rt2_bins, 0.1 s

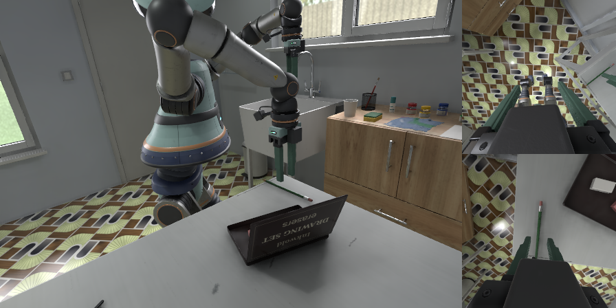R 332 -364 54, 0 0 -100, -76 -64 0, 34. L 407 -55 245, 0 0 -100, 0 -100 0, 80. Camera 230 -1007 384, -6 93 -38, 100 2 -9

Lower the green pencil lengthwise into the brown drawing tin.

0 128 128 123 128 128 128 145 128 128 128 128 128 128 0
